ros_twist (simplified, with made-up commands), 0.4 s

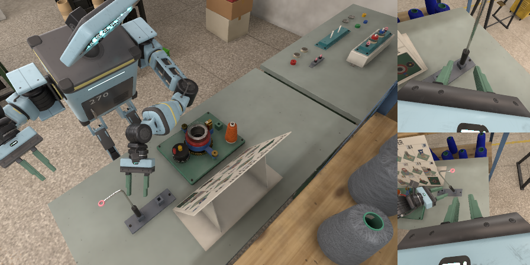R 503 -336 1177, 68 17 -71, 24 -97 0, 23. L 607 -166 963, 55 -55 -63, -71 -70 -1, 48. Base. Camera 1043 -213 1750, -49 38 -78, 66 75 -4

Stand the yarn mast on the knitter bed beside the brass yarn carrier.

right_twist: {linear: {x: 0.000, y: 0.000, z: 0.000}, angular: {x: 0.00, y: 0.00, z: 0.00}}
right_gripper: {position: 0.023}
left_twist: {linear: {x: 0.004, y: -0.012, z: -0.008}, angular: {x: 0.00, y: 0.00, z: 0.00}}
left_gripper: {position: 0.048}
cmd_vel: {linear: {x: 0.000, y: 0.000}, angular: {z: 0.000}}
